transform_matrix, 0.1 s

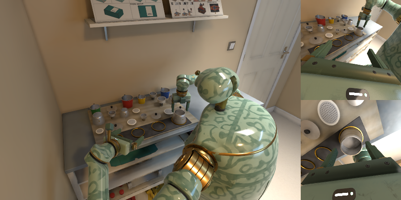R 375 -285 971, -1 0 -100, -74 -67 1, 86. L 401 181 1090, 16 -94 -32, -98 -17 2, 110. Base. Camera -4 592 1637, 49 -69 -53, -81 -58 0
right matrix: 0.668 -0.745 -0.010 0.375 -0.745 -0.668 0.001 -0.285 -0.007 0.007 -1.000 0.971; gripper: 0.086
left matrix: 0.075 -0.984 0.159 0.401 -0.308 -0.174 -0.935 0.181 0.948 0.021 -0.316 1.090; gripper: 0.110
base: 0.000 0.000 0.000

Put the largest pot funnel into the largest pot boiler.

right matrix: 0.667 -0.745 -0.009 0.405 -0.745 -0.667 0.001 -0.299 -0.007 0.006 -1.000 0.981
left matrix: 0.075 -0.984 0.159 0.401 -0.308 -0.174 -0.935 0.181 0.949 0.021 -0.316 1.090
